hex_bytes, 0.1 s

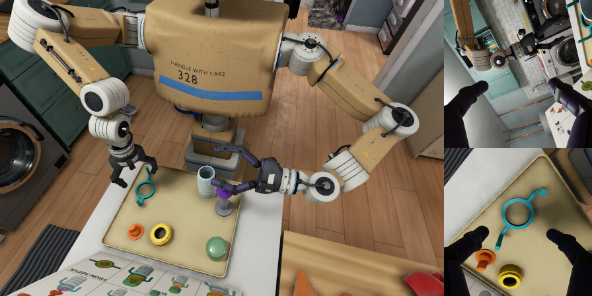R -253 630 359, 0 100 0, 85 0 53, 76, tips 0 -47 146, 0 46 147. L -4 464 295, -97 0 24, -9 92 -37, 79, tips 0 48 146, 0 -47 147. Base. Camera 722, 1 80 60, 100 -1 0

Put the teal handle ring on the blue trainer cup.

8017FF8BA8008008006578008008008008008008008008008008008005FB800800800800800800800800800
